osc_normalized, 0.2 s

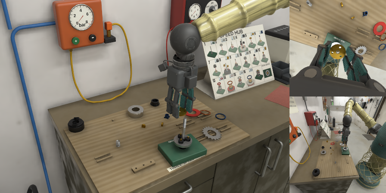R 621 -203 178, 0 -1 -100, -29 -96 1, 45. Camera 251 450 654, 53 -68 -51, -78 -62 1

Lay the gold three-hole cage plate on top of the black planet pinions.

[-0.068, 0.017, -0.007, 0.000, 0.000, 0.000, 0.36]
